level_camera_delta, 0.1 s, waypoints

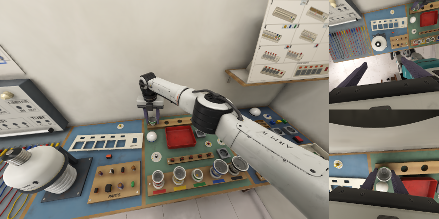R -69 497 434, 0 100 0, 100 0 -5, 48. L -368 100 79, 0 100 0, 99 0 10, 128. Base. Head -6 43. Camera 549, 0 68 73, 100 0 0

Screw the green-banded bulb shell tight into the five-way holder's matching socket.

R501457497500501500490 L500500500 B500500500 E503499
